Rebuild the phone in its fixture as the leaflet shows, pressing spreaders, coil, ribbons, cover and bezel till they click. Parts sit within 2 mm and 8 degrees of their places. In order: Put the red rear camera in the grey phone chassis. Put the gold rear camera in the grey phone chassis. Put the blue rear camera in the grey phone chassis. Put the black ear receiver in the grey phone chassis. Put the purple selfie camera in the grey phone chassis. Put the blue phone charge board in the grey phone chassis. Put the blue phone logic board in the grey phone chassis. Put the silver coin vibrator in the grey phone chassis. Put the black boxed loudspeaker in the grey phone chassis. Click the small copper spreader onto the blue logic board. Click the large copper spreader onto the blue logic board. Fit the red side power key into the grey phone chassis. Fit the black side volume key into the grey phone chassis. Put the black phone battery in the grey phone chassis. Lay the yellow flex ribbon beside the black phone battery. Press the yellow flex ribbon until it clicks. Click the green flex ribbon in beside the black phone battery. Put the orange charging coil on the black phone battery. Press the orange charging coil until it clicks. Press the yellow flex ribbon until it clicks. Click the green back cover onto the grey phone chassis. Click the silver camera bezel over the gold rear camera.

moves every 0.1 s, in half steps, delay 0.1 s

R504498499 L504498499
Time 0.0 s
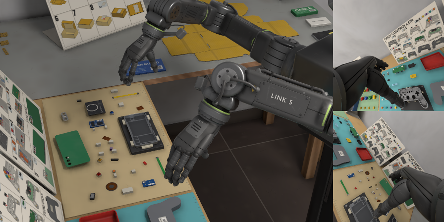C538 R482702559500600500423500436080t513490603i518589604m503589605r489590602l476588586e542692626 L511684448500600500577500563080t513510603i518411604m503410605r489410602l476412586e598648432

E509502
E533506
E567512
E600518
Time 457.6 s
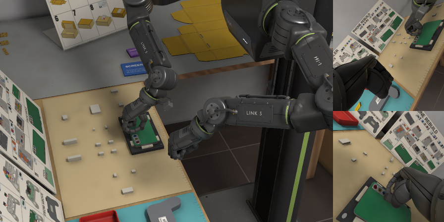C538 R475757563500600500404500473000t514535589i516545591m506536557r492534551l483533546e477679635 L509737512500600500600500491000t518463567i514459605m505463563r491467556l481468550e593665476

R496478574500490500500t499478502i497521501m500500504r500500503
R494474599500486500500t499485501r500500502l500500501e482464597
R495470618500482500500t499491500r500500502l500500501e487456615
R494468628500482500500t500497499l500500502e495452628
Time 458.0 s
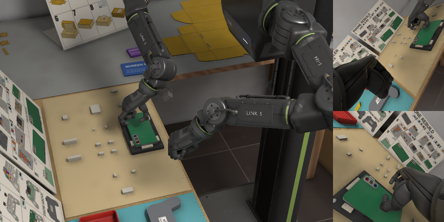C538 R474753574500600499406500467022t513516591i513565591m506536562r492534554l482533548e474673650 L509737512500600500600500491000t518463567i514459605m505463563r491467556l481468550e593665476

R494466632500480500500e506450640
R494466632502480501500e520458649
R496468633502480501500e540476661
R496468633503480499500e563492675
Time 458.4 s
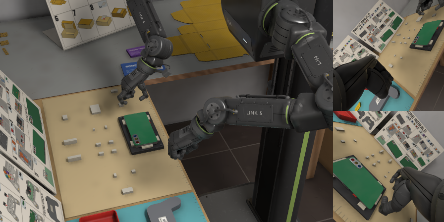C538 R473748596499600499410499457025t513513590i513566591m506536562r492534556l482533550e476667674 L509737512500600500600500491000t518463567i514459605m505463563r491467556l481468550e594665476

R494468632501482498500e584498675
R494466634500482500500e602492668
R496464635500482500500e621492655
R497464629500482500500e632492640
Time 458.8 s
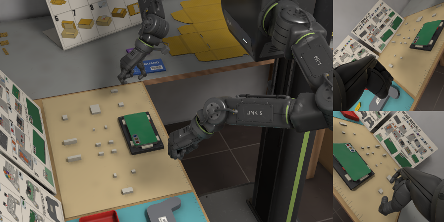C538 R471743618500600500415499447025t513513590i513566591m506536562r492534556l482533550e492666702 L509737512500600500600500491000t518463567i514459605m505463563r491467556l481468550e594665476

R496464620500482500500e634494615
R497472602500484500500e621498588
R496478579500488500500e595502559
R498486552502492501500
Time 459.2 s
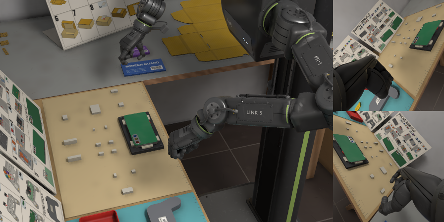C538 R471737637500600499421499439025t513513590i513566591m506536562r492534556l482533550e512665719 L509737512500600500600500491000t518463567i514459605m505463563r491467556l481468550e593665476

R497492529
hold
hold
R502500501
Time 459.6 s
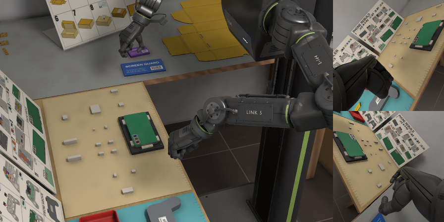C538 R470736642500600500422500437025t513513590i513566591m506536562r492534556l482533550e516666721 L509737512500600500600500491000t518463567i514459605m505463563r491467556l481468550e593665476

hold
hold
hold
hold
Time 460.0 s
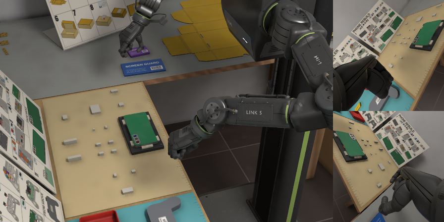C538 R470736642500600500422500437025t513513590i513566591m506536562r492534556l482533550e516666721 L509737512500600500600500491000t518463567i514459605m505463563r491467556l481468550e593665476

hold
hold
hold
hold
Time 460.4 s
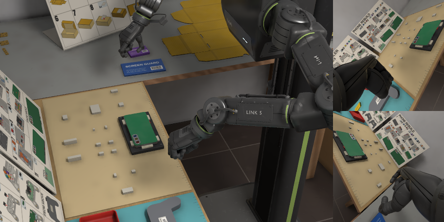C538 R470736642500600500422500437025t513513590i513566591m506536562r492534556l482533550e516666721 L509737512500600500600500491000t518463567i514459605m505463563r491467556l481468550e593665476

done
